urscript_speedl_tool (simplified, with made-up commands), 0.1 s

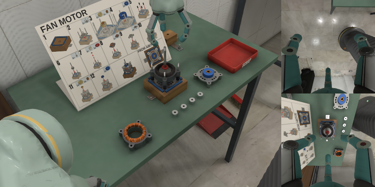R 44 450 664, 1 100 0, 18 0 -98, 75, tips 0 -46 146, 39 23 146, -39 22 146. L -127 445 124, 0 100 0, 35 0 94, 142, tips 0 82 147, 71 -41 147, -71 -41 147. Base. Camera 676, -5 72 69, 100 7 0

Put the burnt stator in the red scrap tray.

right: speedl(in_tool([-0.006, -0.003, 0.166, 0.00, 0.00, 0.00]), a=5)
right: rq_move(119)
right: set_thumb([0.000, 0.000, 0.000])
right: set_index([0.000, 0.000, 0.000])
right: set_middle([0.000, 0.000, 0.000])
left: speedl(in_tool([0.000, 0.000, 0.000, 0.00, 0.00, 0.00]), a=5)
left: rq_move(0)
left: set_thumb([0.000, 0.000, 0.000])
left: set_index([0.000, 0.000, 0.000])
left: set_middle([0.000, 0.000, 0.000])
set_base([0.000, 0.000, 0.00])
